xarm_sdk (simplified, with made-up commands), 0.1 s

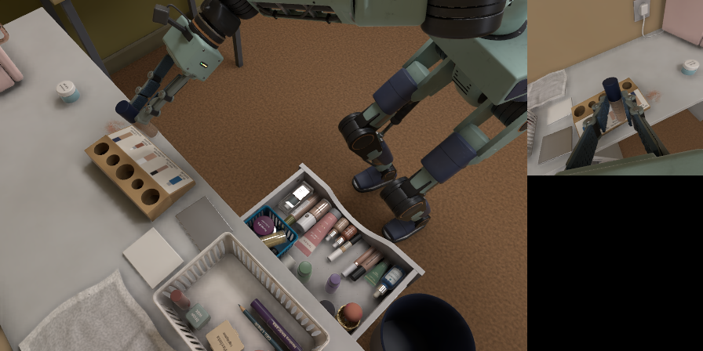R 763 -81 361, 81 10 -57, 12 -99 -1, 27. Base. Camera 717 458 921, -17 -47 -86, -92 38 -3
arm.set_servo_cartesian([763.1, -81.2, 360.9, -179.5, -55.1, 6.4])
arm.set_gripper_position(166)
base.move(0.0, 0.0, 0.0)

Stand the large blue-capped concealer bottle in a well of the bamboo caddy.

arm.set_servo_cartesian([806.9, -103.5, 359.9, -180.1, -59.6, 10.4])
arm.set_gripper_position(119)
